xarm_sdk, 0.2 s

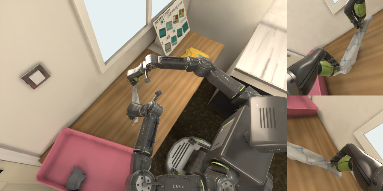R 664 -16 152, 2 0 -100, 83 56 2, 0, tips 15 40 125, 22 49 125, 6 49 127, -13 47 122, -28 49 109. L 523 135 155, 1 -1 -100, -98 -18 -1, 0, tips 16 -39 125, 21 -52 126, 7 -49 126, -13 -47 121, -28 -49 109. Base. Camera 275 387 980, 30 -39 -87, -80 -60 -1
right.set_servo_cartesian([664.0, -15.8, 152.3, 179.0, 0.4, 124.3])
right.set_gripper_position(0)
right.move_thumb(14.6, 39.9, 125.1)
right.move_index(21.9, 49.4, 125.4)
right.move_middle(5.9, 49.4, 126.6)
right.move_ring(-12.6, 46.5, 121.8)
right.move_little(-28.0, 49.3, 109.2)
left.set_servo_cartesian([523.1, 135.1, 154.5, -179.4, -0.8, -79.7])
left.set_gripper_position(0)
left.move_thumb(16.2, -38.8, 125.4)
left.move_index(20.8, -52.2, 125.9)
left.move_middle(7.5, -49.0, 126.2)
left.move_ring(-12.5, -46.7, 121.2)
left.move_little(-28.0, -49.1, 109.4)
base.move(0.0, 0.0, 0.0)

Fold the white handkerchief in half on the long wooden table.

right.set_servo_cartesian([646.2, -30.4, 128.9, 179.1, 0.3, 124.3])
right.set_gripper_position(4)
right.move_thumb(19.3, 77.5, 104.9)
right.move_index(18.3, 28.7, 115.1)
right.move_middle(5.0, 36.5, 119.0)
right.move_little(-27.9, 49.3, 109.2)
left.set_servo_cartesian([506.3, 121.2, 131.2, -179.5, -0.8, -79.7])
left.set_gripper_position(5)
left.move_thumb(19.9, -77.8, 104.8)
left.move_index(19.3, -31.7, 116.0)
left.move_middle(4.7, -36.8, 119.3)
left.move_ring(-12.5, -47.5, 122.1)
left.move_little(-27.9, -49.3, 109.4)
base.move(-0.2, 0.2, 0.0)
